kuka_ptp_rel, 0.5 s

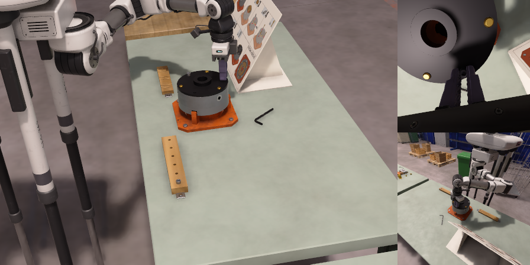R joints -75 92 79 117 83 99 146, 653 121 130, 0 0 -100, 16 99 0, 11. Torso joints 675. Base. Camera 661 -1490 976, -5 83 -55, 100 2 -6

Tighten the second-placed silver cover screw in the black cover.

PTP_REL {A1 -0.05, A2 0.37, A3 0.20, A4 -0.06, A5 -0.26, A6 -0.40, A7 -6.76}
GRIP(25.5)
